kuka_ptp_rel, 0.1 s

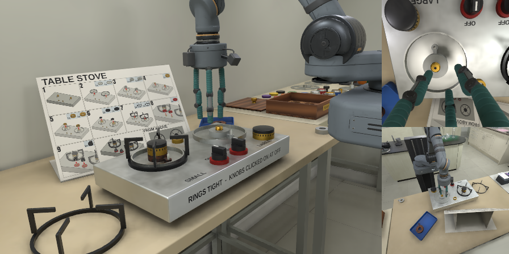R joints -43 39 22 116 -13 48 -49, 496 131 136, 1 0 -100, -66 75 0, 52. Torso joints 801. Camera -94 811 356, 68 -69 -27, -72 -69 -5

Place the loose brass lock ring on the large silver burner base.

PTP_REL {A1 0.37, A2 -3.21, A3 2.26, A4 -3.43, A5 -0.57, A6 1.66, A7 -4.07}
